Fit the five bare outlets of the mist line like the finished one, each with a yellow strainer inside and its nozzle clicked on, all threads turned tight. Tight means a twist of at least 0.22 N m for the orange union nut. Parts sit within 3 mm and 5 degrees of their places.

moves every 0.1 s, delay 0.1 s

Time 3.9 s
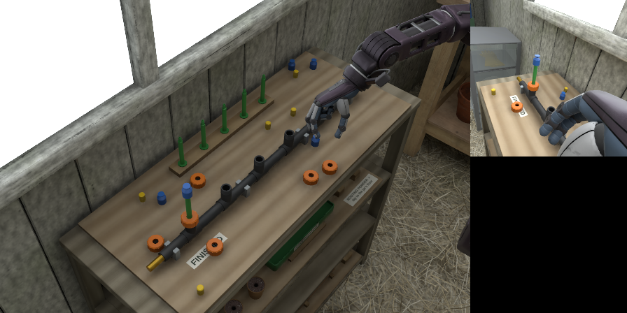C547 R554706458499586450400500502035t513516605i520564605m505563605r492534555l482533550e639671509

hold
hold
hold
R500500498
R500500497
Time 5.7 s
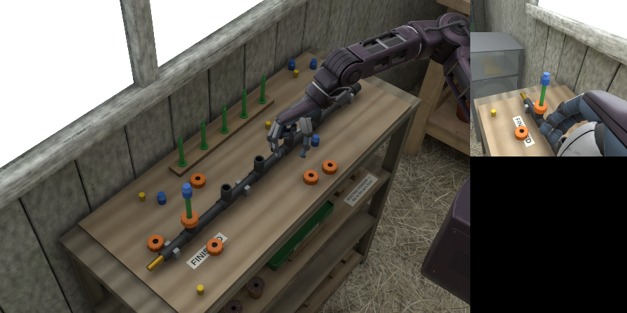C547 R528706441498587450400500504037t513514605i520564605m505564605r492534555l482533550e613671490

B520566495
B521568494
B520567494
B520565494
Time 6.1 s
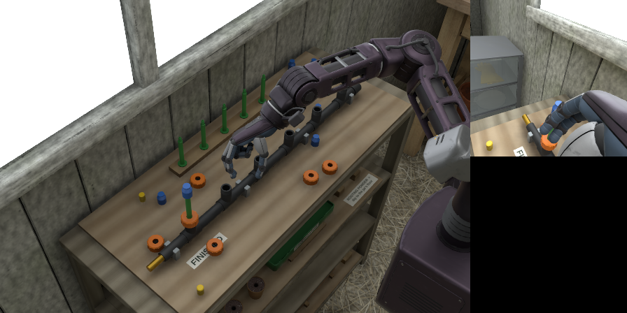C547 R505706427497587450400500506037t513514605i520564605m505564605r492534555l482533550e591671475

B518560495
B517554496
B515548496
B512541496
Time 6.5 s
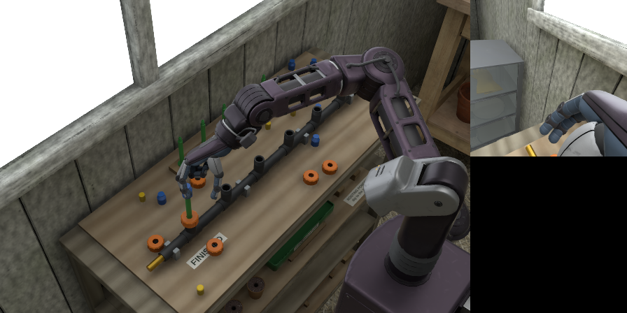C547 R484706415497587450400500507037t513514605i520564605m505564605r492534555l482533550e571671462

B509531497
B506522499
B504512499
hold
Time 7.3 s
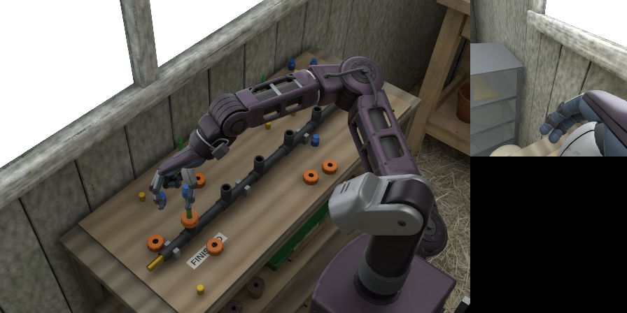C547 R476706410496586450400500508037t513514605i520564605m505564605r492534555l482533550e563671456

R503510493504504499500
R509522489509507499500
R513533484513510498500
R514538482514512497500
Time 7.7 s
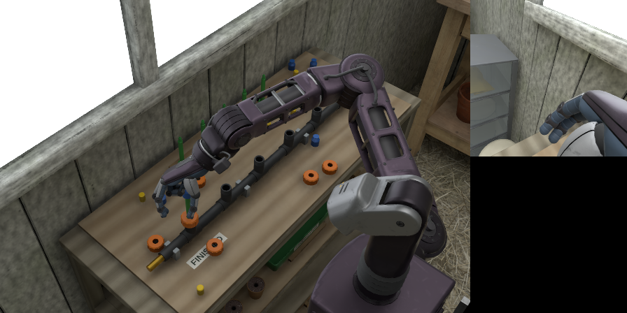C547 R479714407494591459401501516037t513514605i520564605m505564605r492534555l482533550e563667455

R514541482515513497500
R513542483515514496500
R512542484515514496500
R511542484514514495500
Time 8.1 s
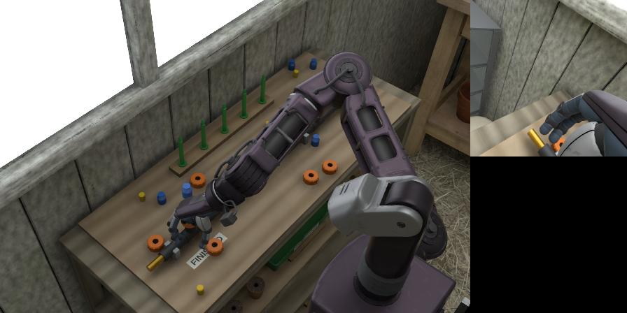C547 R484731401493598479406501533037t513514605i520564605m505564605r492534555l482533550e553666451

R511543483514513495500e450511478
R511542484513513494500e448507470
R509537486511510495500e454503468
R507529490507507496500e467506476
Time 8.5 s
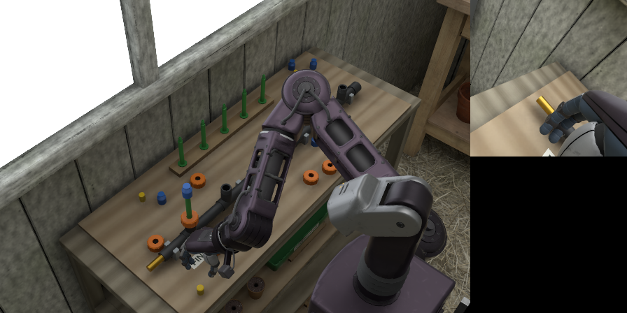C547 R489747396498600497412500548037t513514605i520564605m505564605r492534556l482533550e534669441

R504517494504504498500
hold
hold
hold
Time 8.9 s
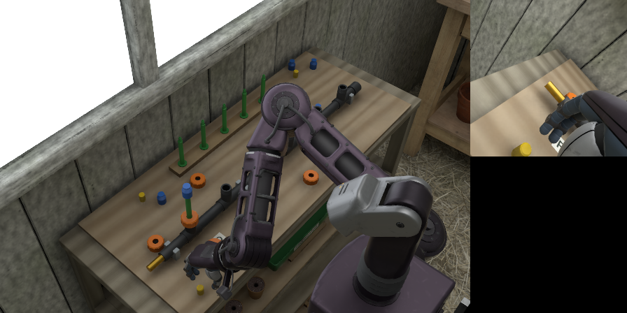C547 R490751395500600500414500551037t513514605i520564605m505564605r492534556l482533550e529671437

hold
R500500499
hold
R500501500
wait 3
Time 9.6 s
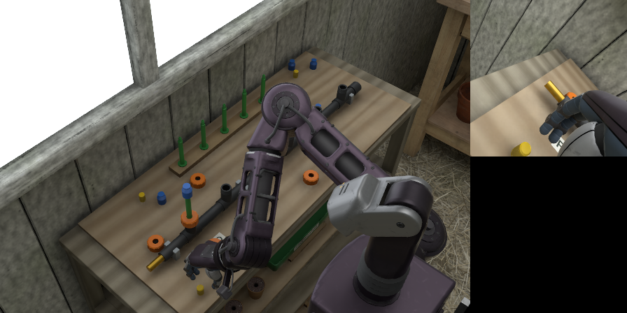C547 R490751396500600500414500551037t513514605i520564605m505564605r492534556l482533550e529671437

R497507498t500513500i500488500m500488500
R493514497
R493518496t500512500i500488500m500489500
R495515497t500505499i500497499m500498499
R499510498t500503500i500497500m500498500
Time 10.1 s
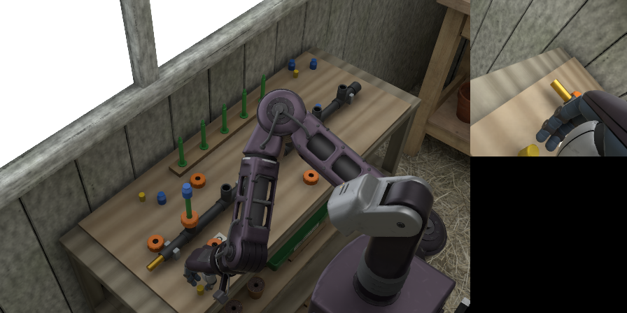C547 R488757395500600500414500551013t513527605i520552606m505552605r492534556l482533550e526676436

R500504499t500504499i500497499m500497499
Rt501508498i499495499m500495499r500500498l500500498
Rt501511496i499494498m500494498l501500498
Rt501510496m500496498r500500497
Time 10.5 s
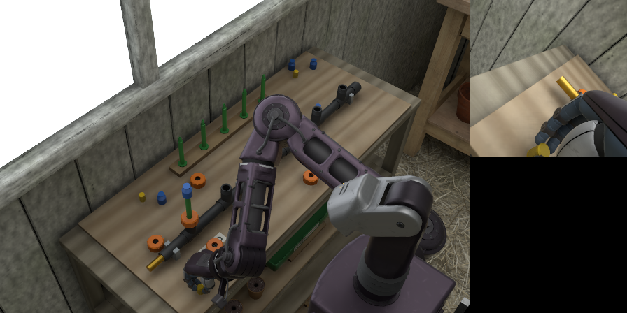C547 R487758395500600500414500551009t513529604i520550605m505550605r492534555l482533549e526677436

Rt500509497m500495498l501500498
Rr500500498
Rt500510497i499494498r500500498l500500498
Rt501510497r500500498l500500498
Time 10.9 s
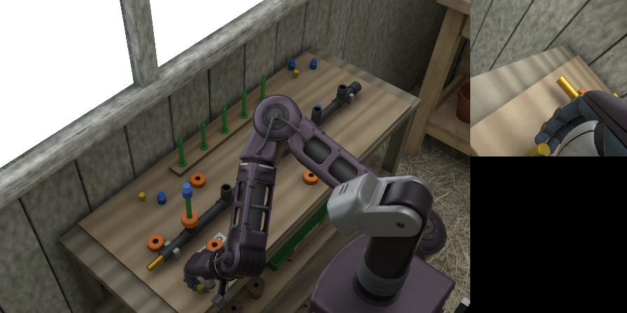C547 R487758395500600500414500551008t513529604i520550605m506550605r492534552l483533547e526677436

R500498500r500500498
R500489504r500500498l500501498
R501480511e515479507
R506474526t501509497r500501498l500501498e530473516
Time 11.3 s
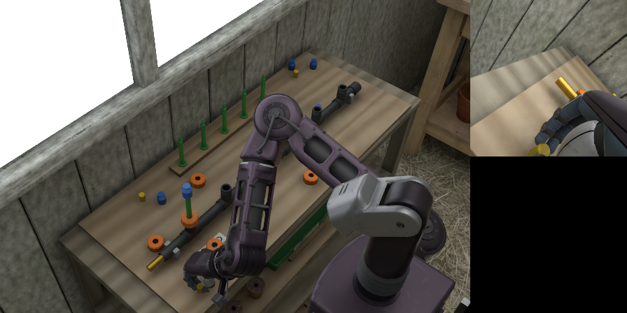C547 R487756396500600500414500551008t513529604i520550605m506550605r492533550l482534545e528673438

R513473539t501508498i499495499e544473524
R518473547l500501499
R521473548r500501499
R522474548t500507498i500497499m499497499
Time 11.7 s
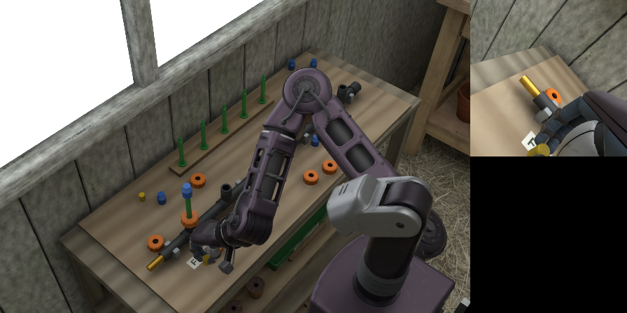C547 R492746411500600500414500551008t513529604i520550605m506550605r492534548l482535543e548664448

R522475547t500505498i500498499m500498499e568495522
R520477549t500503499r500500501l500499501e569508521
R516480551t500502499i500498499m500499499r500500502l501499502e563516517
R510486552t500504499m500498499r500500503l501499503e550522512
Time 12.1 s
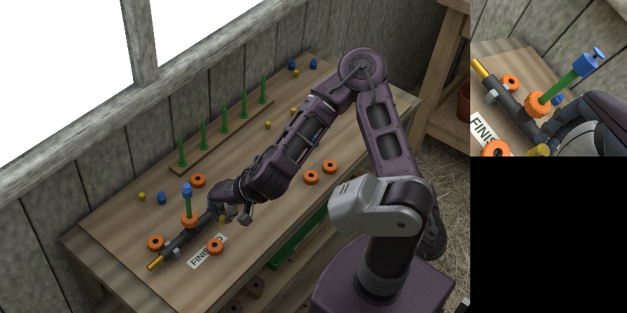C547 R500736431500600500414500551009t513528604i520550605m506550605r492535548l482534544e574666456

R503492550t501508498i499497499m499497499l500500501e534519507
R496498542t501512497i499495499m500495499r500500499
R492501532t501512496m500495498l500501498
R493502518t501510497i499494498
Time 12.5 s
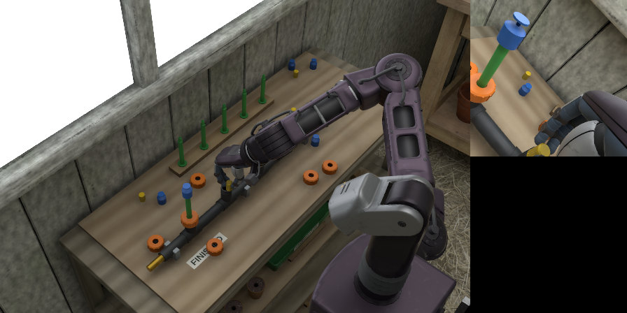C547 R501733449500600500414500551008t513529604i520550605m505550605r492535550l482534545e583671458

Rt501507498i499495498r499501498
Rt500505499i499496499m499496499
Rt500504499i499498499m500498499r500501500
Rt500503499r500499502l500499501
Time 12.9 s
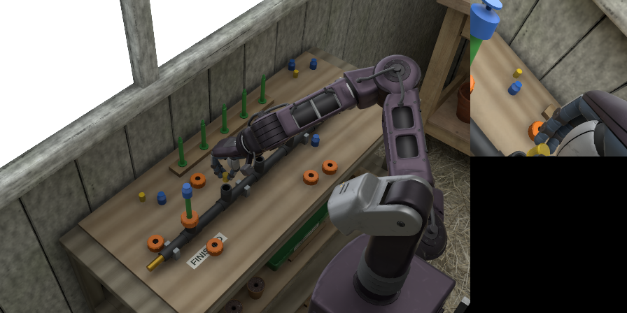C547 R500734452500600500414500551008t513529605i520549605m505550605r491536548l482535544e583671458

Rt500502499i500499499m500499499r500499503l500499502
Ri500499500m500499500r500499503l500499503
R499499498t501504499
Rt501508498i499497499m500497499
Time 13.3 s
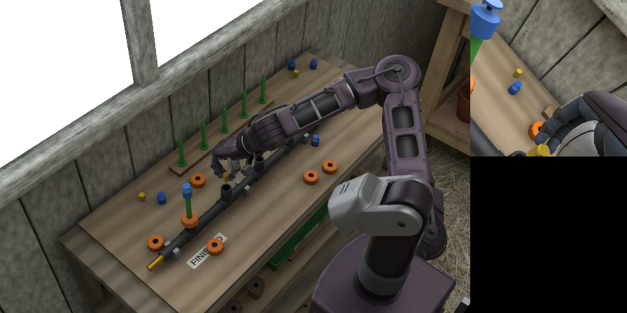C547 R500734452500600500414500551010t513528604i520550605m505550605r492535551l482534546e583671458

Rt501510497i499495498m500495498r500500499l501500499
Rt501508498r500500498l501501498
Rt500506498i499496499m500496498
Rr500501498
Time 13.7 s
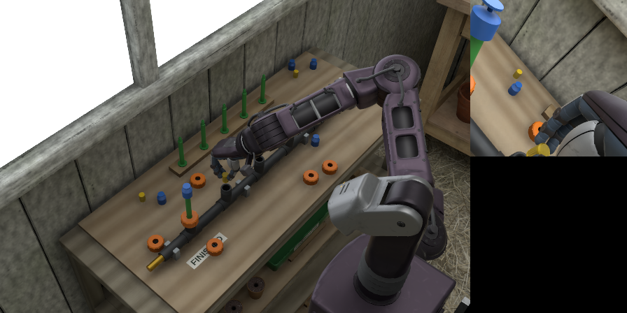C547 R500734452500600500414500551008t513529604i520549605m506550605r492535550l482534545e583671458

R500504498t500505499i500497500m499498499r500501499
R501513498t500505499
R501520498i500498499r500500501
R501521499t500504499l500499501
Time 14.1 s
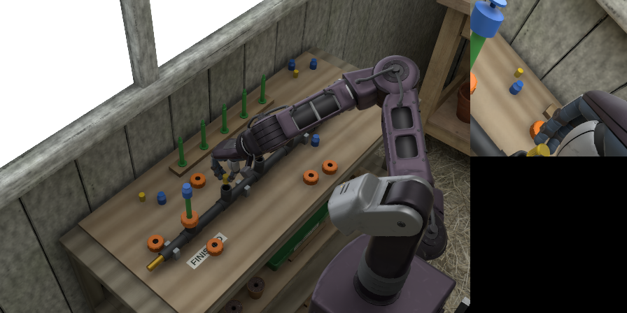C547 R500737452500600500414500551009t513528604i520549606m505550605r492535549l482535544e582674459

R500516498t500503499i499499499m500499500r500499502
R500508498t500502500l500499502
Rr500499502
Rl500500502
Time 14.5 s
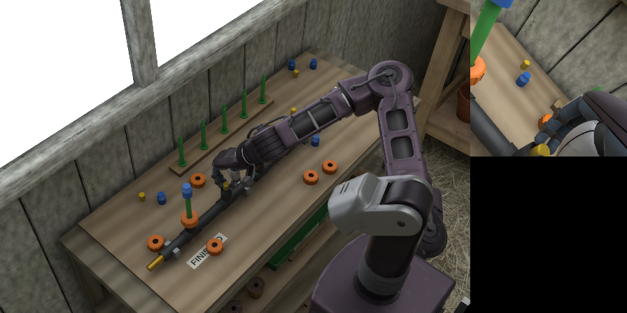C547 R500742452500600500414500551010t513528605i520550605m505550605r492534551l482534546e581676460

Rt500502499r500500502
Rt500501499i500499500r500500501
Rt500501500m500499500r500500499l500500499
Rt500499500i500501500m500501500r500500499
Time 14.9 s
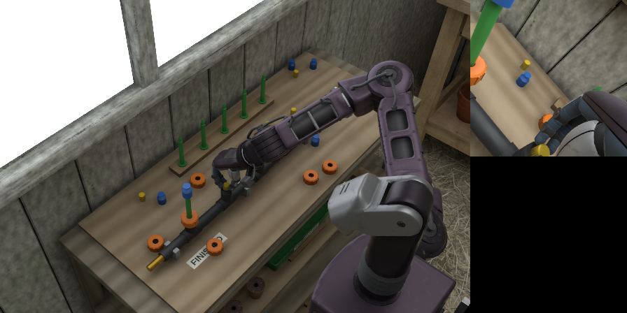C547 R500742452500600500414500551010t513527605i520550605m505550605r492534553l482534548e581676460

Rt500497500i500504500m500504500
Rt500495500i500506500m500506500
Rt500487500i500513500m500513500r500500502l500500501
Rt500489500
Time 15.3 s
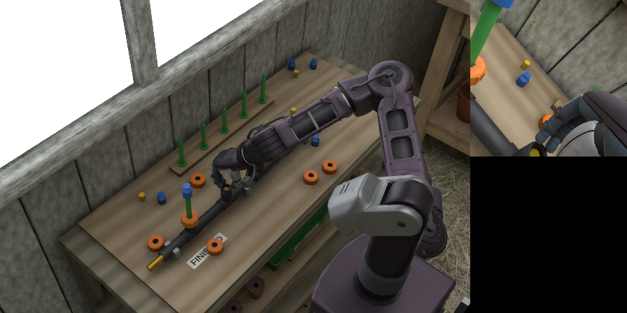C547 R500742452500600500414500551018t513524605i520554605m505554605r492534552l482534546e582676460

hold
Rt500498500r500500502l501499503
hold
Rm501500500
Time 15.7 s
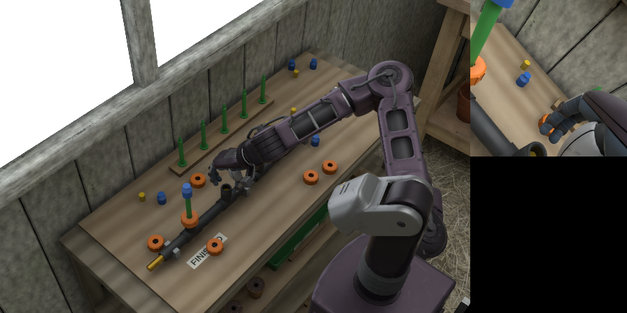C547 R500742452500600500414500551037t513514605i520564605m505564605r492534554l482533549e582676460

hold
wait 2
R499498499
R492491500
R482483501
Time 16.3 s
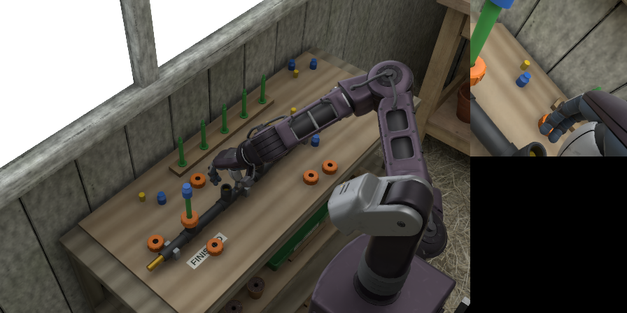C547 R499741452500600500414500551037t513515605i520564605m506564605r492534555l482532550e581675460

R465479502e470483494
R450481503
R441490504
R440499505
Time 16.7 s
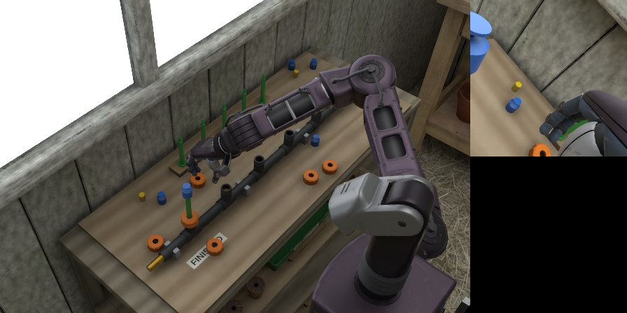C547 R482735453500600500414500551037t513515605i520564605m506564605r492534555l482532550e566670457

R440509506
R443518505e445517484
R448527504
R454532503
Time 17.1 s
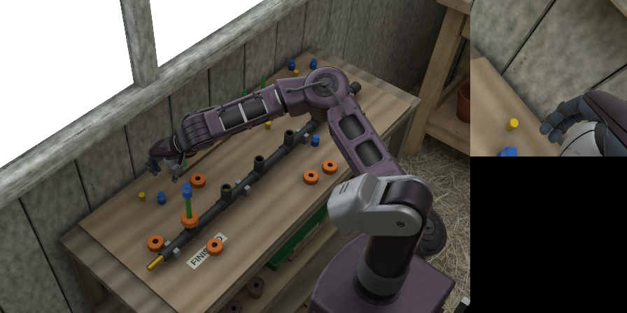C547 R460741456501600500414501551037t513515605i520564605m506564605r492534555l482533550e544676451

R465532503
R476528502
R488517501
hold
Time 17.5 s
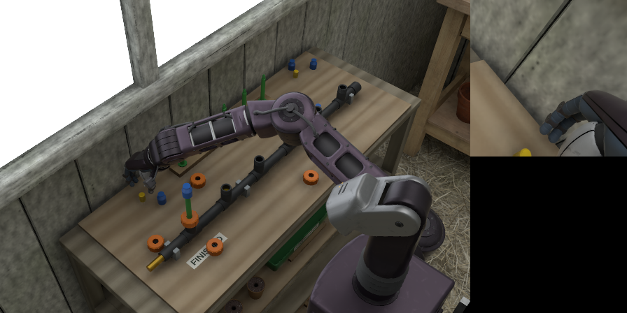C547 R449751457500600500414500551037t513515605i520564605m506564605r492534555l482533550e534686446

R500501499
hold
hold
hold
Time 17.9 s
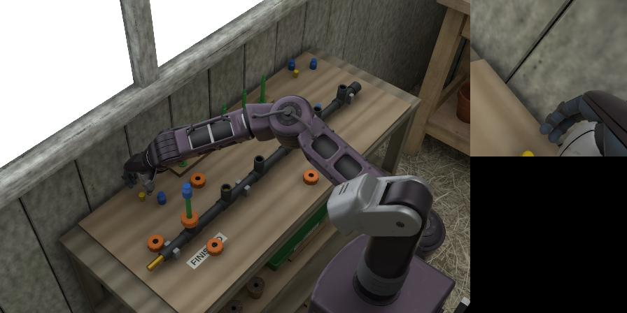C547 R449752457500600500414500551037t513515605i520564605m506564605r492534555l482533550e534687446

hold
R501499499
hold
hold
R500499499
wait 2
R500507499t500513500i500488500m500488500
R499515498500500499500
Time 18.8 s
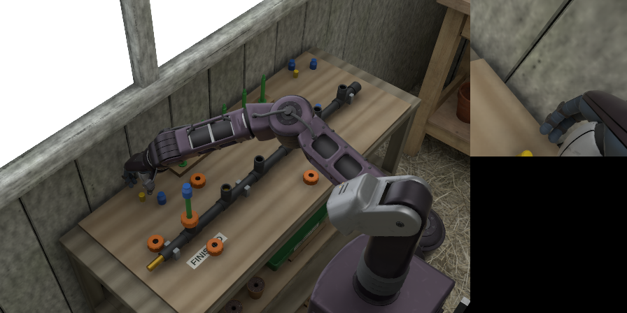C547 R449751457500600500414500551036t513515605i520564605m506564605r492534555l482533550e534687446

R499518498t500512500i500488500m500488500
R499515498t500506498i500497499m499497499
R500508498t500502500i500497500m500498500
Rt500501500m500499500
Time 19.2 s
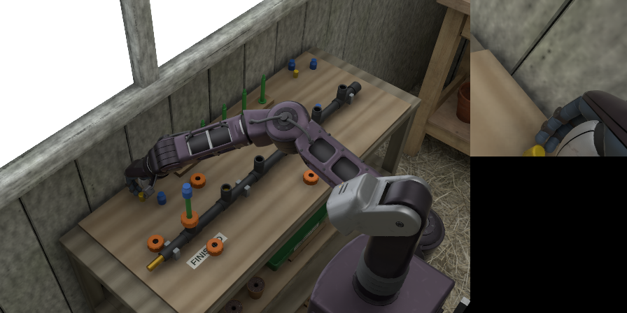C547 R449758457501600500414501551011t513528604i520552605m505552605r492534555l482533550e532691445

R500500499t500502499m500498499
Rt501508497i499497499m500496498r500500499l500501499
Rt501509497r500500497l500500498
Rt501507498
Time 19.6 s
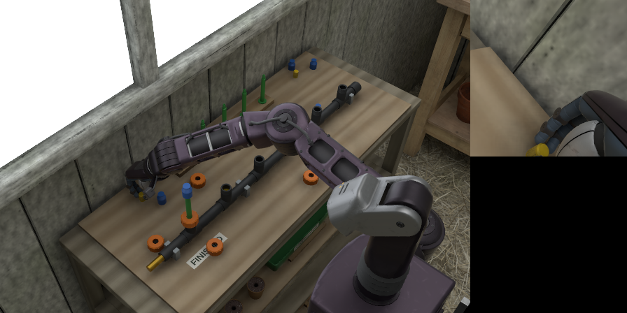C547 R449758457501600500414501551009t513529604i520551606m505550605r492534555l482533549e532691445

Rt501509497i499495498m499496498l501500498
Rm499495498r500500498l501500498
Rt500510497r500500498
R501497499i499495498r500500498l500500498
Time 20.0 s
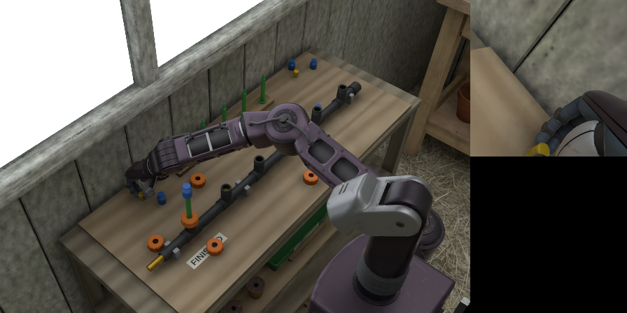C547 R449758457501600500414501551008t513530604i520550605m505550604r492534552l483533547e532691445

R503485500e503489502
R507471502r500500498l500500498e509480505
R520463507e523472512
R535463514500501500500e538472519
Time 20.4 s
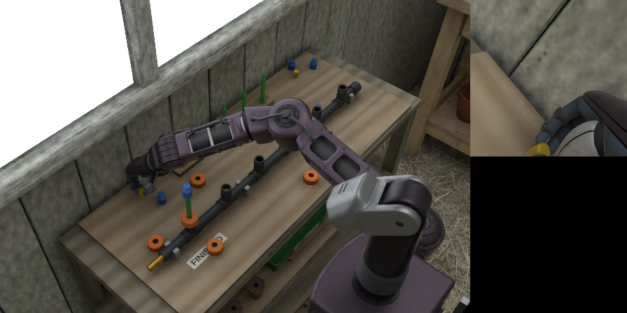C547 R450751458501600500414500551008t512530604i519550605m505550605r492534549l483533545e536684447

R548468520r499501499l500501499e547474522
R553473522500503500500e552480521
R555478523500508500500e552483517
R554482522500513500500e549485512
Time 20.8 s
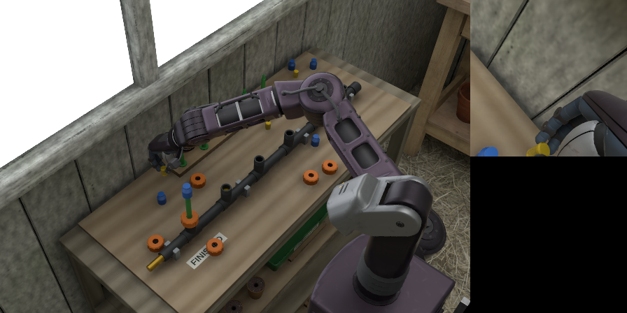C547 R469739466500600500416500554008t512530604i519551605m505550604r491535548l482534544e556676455

R556485523500517499500r500501499l500501499e549488509
R557486523500518499500e549493507
R557488524500518499500e551501506
R557489524500518500500e551506504
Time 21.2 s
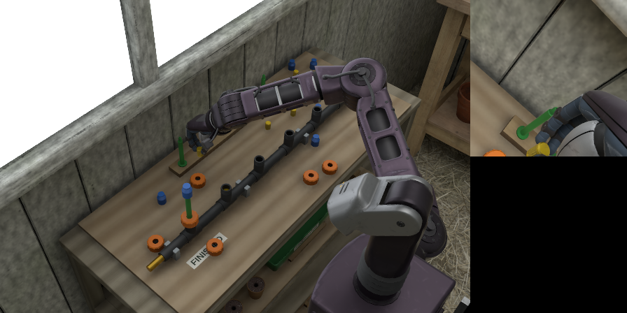C547 R490734475500600500429500571007t512530604i519551605m505549604r492535547l482535543e575673459

R557491524500518500500
R557493524500517499500
R557495524500512499500
R557497524500507499500
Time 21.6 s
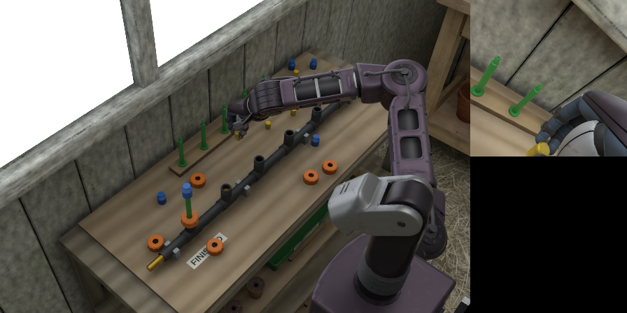C547 R512731485500600500448500585007t512530604i520551605m505549604r492535547l482535543e594676458

R555499523
R552502522500502499500
R541507518
R530511512i499493498m500497499r500501499
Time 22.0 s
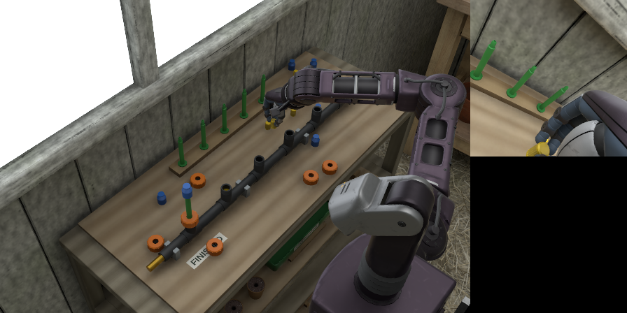C547 R534731495500600500451500587007t512530604i520551605m505549604r492535547l482535543e611684455

R515509506
hold
R500500499
hold
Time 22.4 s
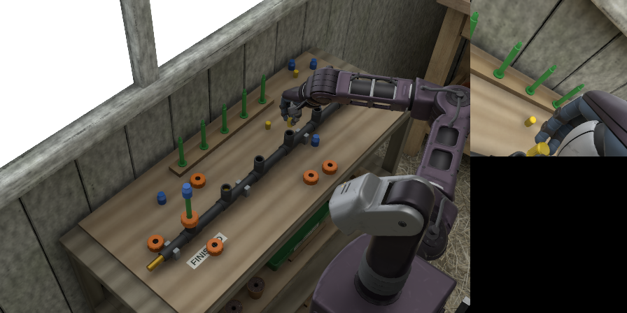C547 R539734497500600500452500588007t512530604i520550605m505549605r492536547l482535543e614686454

hold
R501508498503500504500t502508497i499495498m501497499
R502517497505500507500
R502523496504500507500t502507498m500498499
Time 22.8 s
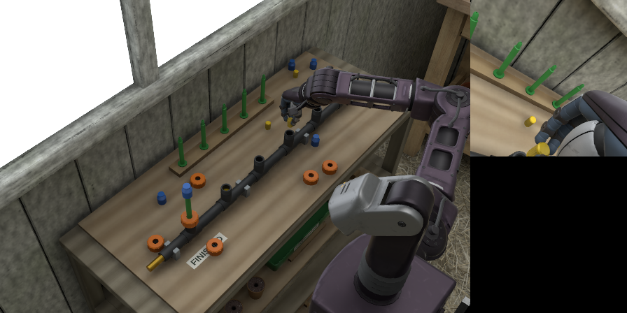C547 R540736497498600502452497588008t512530604i520550605m505550605r492536547l482535543e617688453

R501520497t501509497m500497499
R499512498i499494498
Rt501510497
hold
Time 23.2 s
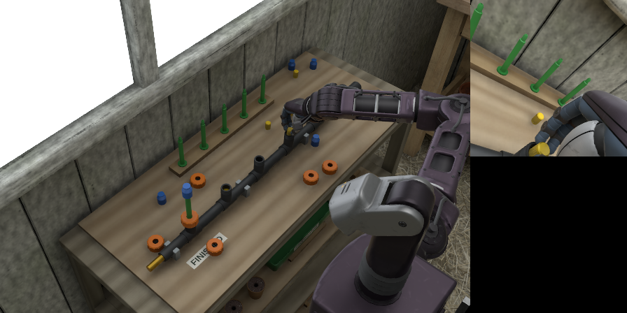C547 R540742497493600505452493587008t512530604i520550605m505550605r492536547l482535543e618690452

hold
Rt501507498i499495499
Rt500502500i500498500m500499500
Rt500499500i500501500m500501500
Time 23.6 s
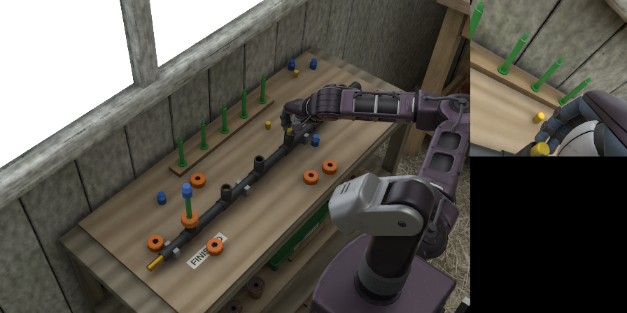C547 R540742497493600504452493587008t512530604i520551605m505550605r492536547l482535543e618690452

Rt500497500i500503500m500503500
Rt500495500i500505500m500505500
Rt501486500i500514500m500515500r500499503l500500502
Rt501488500i500511500m500513500l500499503
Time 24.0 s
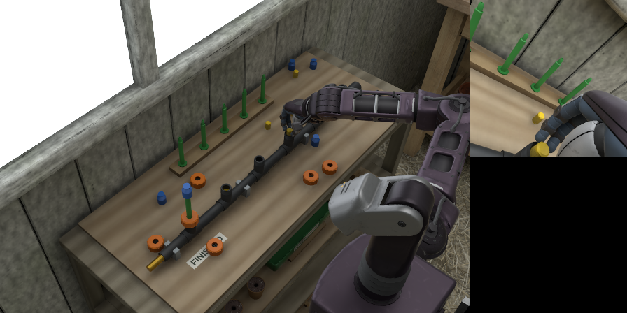C547 R540742497493600504452493587016t512526604i520554605m505554605r492536547l482535543e618690452

Rm500508500r500498506l501498505
Rr500500504l500499503
Rr500500502l500500503
Rr500500502l500500502
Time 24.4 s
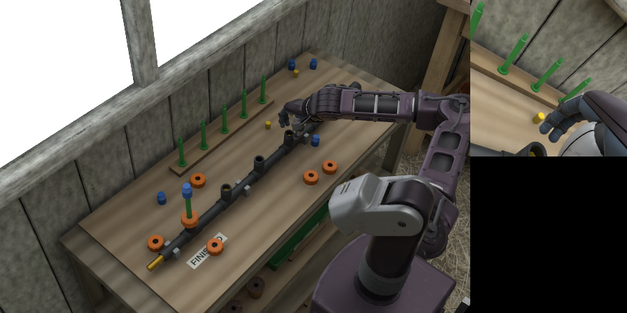C547 R540742497493600504452493587037t512515604i520564605m505564605r492535552l482533548e618690452

hold
R500499500
R501492506r500500502l500500501
R502485515500500499500
R504486531499500498500
